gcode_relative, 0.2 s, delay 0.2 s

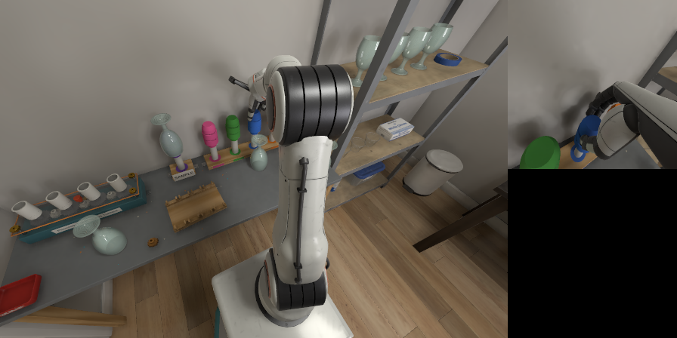R 731 -226 228, 30 15 -94, 63 -77 7, 47, tips 21 31 176, 34 95 177, 9 103 178, -15 61 79, -31 59 73. Base. Camera 10 122 763, 58 -28 -76, -44 -90 0

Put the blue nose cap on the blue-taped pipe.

G91 G1 X-0.1 Y0.1 Z11.0 A0.0 B0.0 C0.0 S32.1
